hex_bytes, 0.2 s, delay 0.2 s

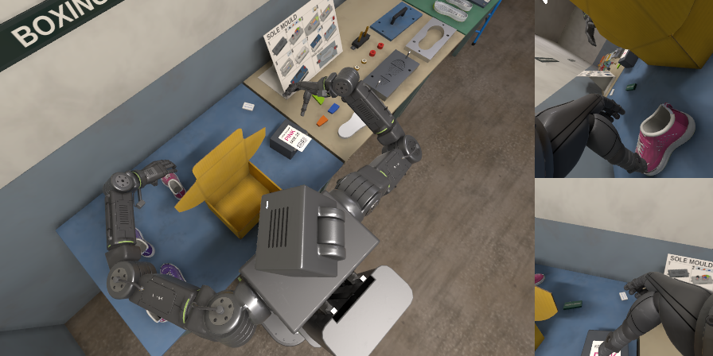R 100 829 642, -46 85 -28, -58 -5 81, 81, tips 13 -10 103, 18 89 104, 3 90 105, -11 90 102, -24 88 86. L -373 978 422, -1 96 28, -78 17 -60, 74, tips 13 4 104, 18 -83 105, 3 -83 105, -10 -84 102, -24 -85 88. Base. Camera 1084, 1 92 39, 100 -1 0

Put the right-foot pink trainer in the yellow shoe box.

80080080080080080000080080080080080080080080080080080080080080080082C81E9028008008004958017CB80080083080080082A80080082B800800811809800800800
